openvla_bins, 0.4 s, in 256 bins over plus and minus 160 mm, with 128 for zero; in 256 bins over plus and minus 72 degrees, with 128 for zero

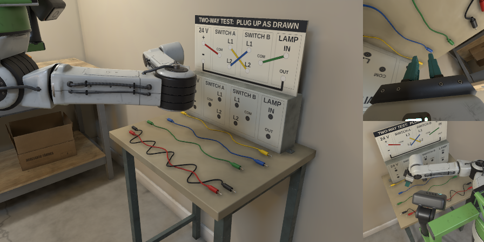R -30 -75 1134, 1 70 72, -100 2 0, 26. Base. Camera 499, -2 -92 -40

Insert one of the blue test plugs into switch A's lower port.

120 140 169 124 88 110 71 128 128 128
